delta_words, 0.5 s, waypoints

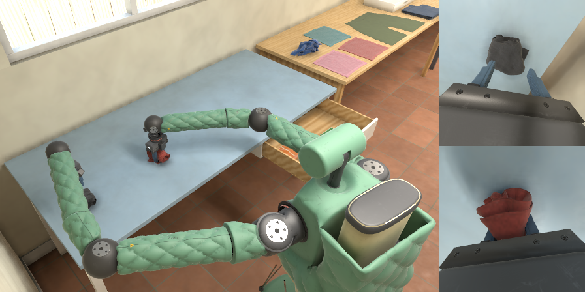R -315 1216 1304, 0 100 0, 57 0 82, 39. L -625 1112 1003, 0 100 0, -63 0 -78, 69. Base. Camera 2031, -1 66 75, 100 1 0

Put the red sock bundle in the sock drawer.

R left 4 down 2 near 6 tipaway 0 close 1 L right 0 B500500500
